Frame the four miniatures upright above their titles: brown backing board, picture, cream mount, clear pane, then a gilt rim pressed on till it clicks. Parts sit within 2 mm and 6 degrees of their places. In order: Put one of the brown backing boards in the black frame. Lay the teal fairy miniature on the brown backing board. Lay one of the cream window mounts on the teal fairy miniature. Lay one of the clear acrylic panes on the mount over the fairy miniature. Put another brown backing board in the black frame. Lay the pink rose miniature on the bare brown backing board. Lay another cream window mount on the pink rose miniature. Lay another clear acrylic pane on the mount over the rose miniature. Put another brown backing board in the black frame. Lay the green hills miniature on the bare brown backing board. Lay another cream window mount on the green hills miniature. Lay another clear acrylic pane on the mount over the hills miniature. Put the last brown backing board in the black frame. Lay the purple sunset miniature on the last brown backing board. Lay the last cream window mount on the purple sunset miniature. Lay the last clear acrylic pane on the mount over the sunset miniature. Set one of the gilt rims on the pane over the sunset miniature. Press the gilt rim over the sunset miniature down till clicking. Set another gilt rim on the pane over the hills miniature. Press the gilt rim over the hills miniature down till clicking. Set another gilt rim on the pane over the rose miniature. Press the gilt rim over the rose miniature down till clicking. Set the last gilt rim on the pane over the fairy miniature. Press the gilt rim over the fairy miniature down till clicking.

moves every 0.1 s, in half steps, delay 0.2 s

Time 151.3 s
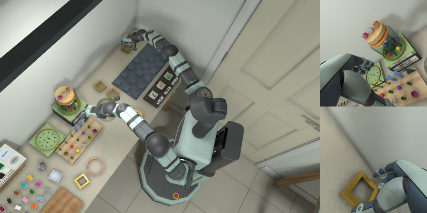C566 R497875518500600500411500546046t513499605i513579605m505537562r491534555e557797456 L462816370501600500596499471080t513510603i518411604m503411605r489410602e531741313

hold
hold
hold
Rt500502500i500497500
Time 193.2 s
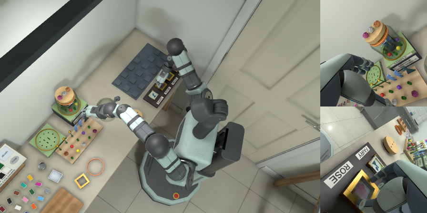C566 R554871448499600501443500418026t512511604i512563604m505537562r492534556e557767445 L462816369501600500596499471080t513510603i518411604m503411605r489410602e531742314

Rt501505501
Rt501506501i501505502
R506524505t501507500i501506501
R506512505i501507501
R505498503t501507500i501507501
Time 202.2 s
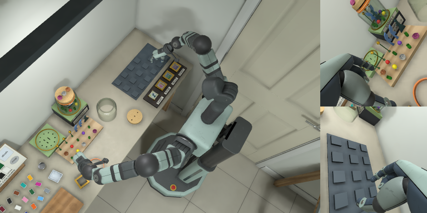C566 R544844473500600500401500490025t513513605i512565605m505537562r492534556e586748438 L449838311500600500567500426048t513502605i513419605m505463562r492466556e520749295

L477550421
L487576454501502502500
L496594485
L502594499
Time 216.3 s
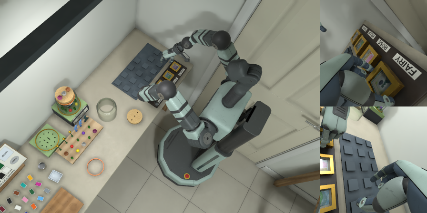C566 R559844474500600500400500490025t513513605i512565605m505537562r492534556e609746444 L543873430500600500443500418038t513496605i513429605m505462553r492464547e545766384

hold
hold
Lt501491500i500508500
Lt500497500i500503500
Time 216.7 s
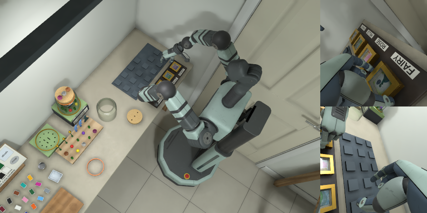C566 R559844474500600500400500490025t513513605i512565605m505537562r492534556e609746444 L543874430500600500443500418038t513496605i513429605m505462553r492464547e545767384

Lt500501500i500499500
hold
Lt500501500i500499500
Lt500501500
Lt500503500i500497500
Lt500506500i500492500m500501503r500501502
Li500493500m500500505r500502505
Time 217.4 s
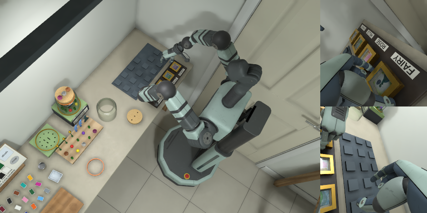C566 R559844474500600500400500490025t513513605i512565605m505537562r492534556e609746444 L543874430500600500443500418042t513499605i513426605m505462553r492464547e545767384

Lt500502500m500500505r500502505
Lm500500505r500501505
L502492499m500501504r500500504
L502484499m500501504
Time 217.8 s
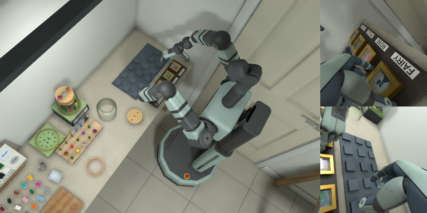C566 R559844474500600500400500490025t513513605i512565605m505537562r492534556e609746444 L543874430500600500443500418049t513503605i513419605m505463559r492466552e545767384

L501478498r500500502
L501480498
L501486498
hold
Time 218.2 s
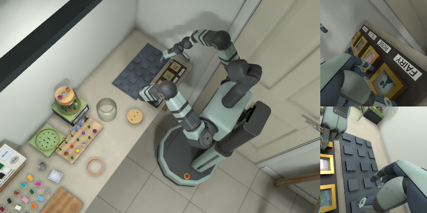C566 R559844474500600500400500490025t513513605i512565605m505537562r492534556e609746444 L543870430500600500443500418049t513503605i513419605m505464562r492466555e546764383

hold
L502500499
hold
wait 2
L502500499
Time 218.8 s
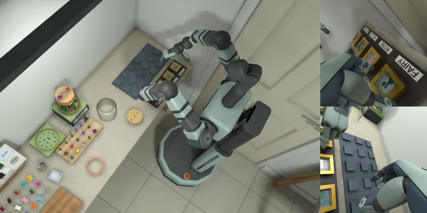C566 R559844474500600500400500490025t513513605i512565605m505537562r492534556e609746444 L543870430500600500443500418049t513503605i513419605m505464562r492466555e547764383

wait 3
Lt500497500i500503500
Lt500494500i500507500
Lt500491500i500510500
Lt500490500i500510500
Lt500490500i500505500
Li500505500
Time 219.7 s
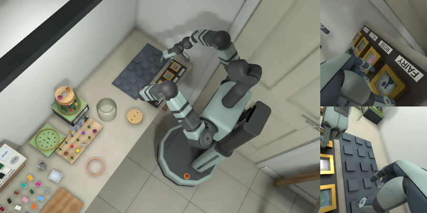C566 R559844474500600500400500490025t513513605i512565605m505537562r492534556e609746444 L543870430500600500443500418037t513496605i513428605m505464562r492466555e547764383

Lt500499500i500504500
Lt500498500
Lt500495499i500506499
Lt501480496i502520496m500500498r500500498
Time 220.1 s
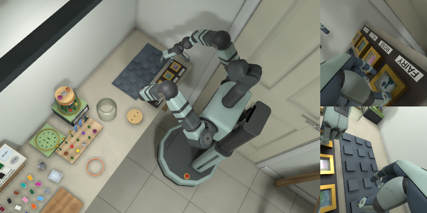C566 R559844474500600500400500490025t513513605i512565605m505537562r492534556e609746444 L543870430500600500443500418027t513489605i513434605m505464562r492466555e547764383

Lt499500500i500499500m500499500r500499500
L501504498r500500501
L503510497m500500501r500500501
L501514498t500504500
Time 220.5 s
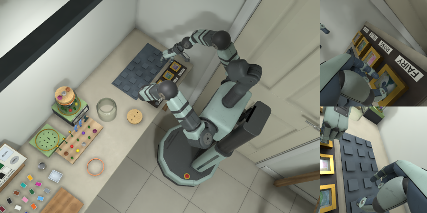C566 R559844474500600500400500490025t513513605i512565605m505537562r492534556e609746444 L543870430500600500443500418014t513480604i513442605m505463562r492466555e546764383

L501516498499500502500
L501522498
L499528498t500501500
L499530496i499497501
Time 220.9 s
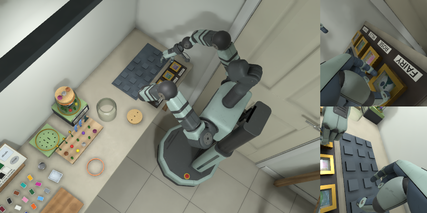C566 R559844474500600500400500490025t513513605i512565605m505537562r492534556e609746444 L543871430499600500443500418023t512486604i513437605m505463562r492466556e546765384

L498532494t500500501i499496501
Li499495501
Li499494501
Lt501500501
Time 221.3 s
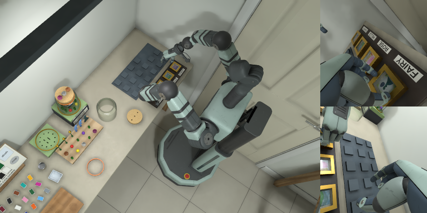C566 R559844473500600500400500490025t513513605i512565605m505537562r492534556e609746444 L543871430499600501442500418024t512487604i513438605m505464562r492466556e546766384

L498526494i500493501
L498514494
L498500494i499492502
L501484496i499493501
L501478498i499494501
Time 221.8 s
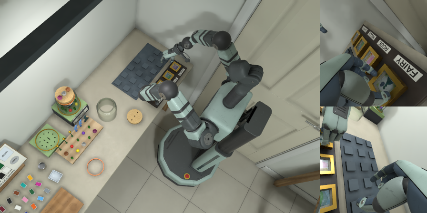C566 R559844474500600500400500490025t513513605i512565605m505537562r492534556e609746444 L543871430499600500442499418023t513485605i513436605m505464562r492466556e547765384

L504482499i500502500
Li500504499
Lt499500499i500505499
hold
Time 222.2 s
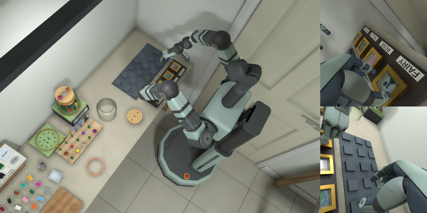C566 R559844474500600500400500490025t513513605i512565605m505537562r492534556e610745444 L543868430499600500443499418027t513487605i512431606m505464562r492466556e548762383

hold
L501492498t500502500i500498500
L503482497t500505500i500494500
L503468497t500508500i500491500
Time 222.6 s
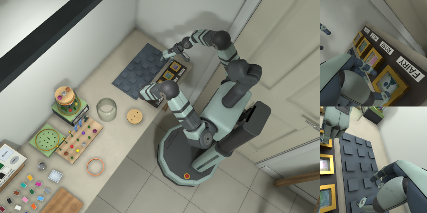C566 R559844474500600500400500490025t513513605i512565605m505537562r492534556e609745444 L543868430499600499443499418025t512487604i512435605m505464562r492466556e548762383

L502454499t500511500i500490500
L505440496t500512500i500489500
L510430493t500512500i500489500
L521428486t501511499i501490498
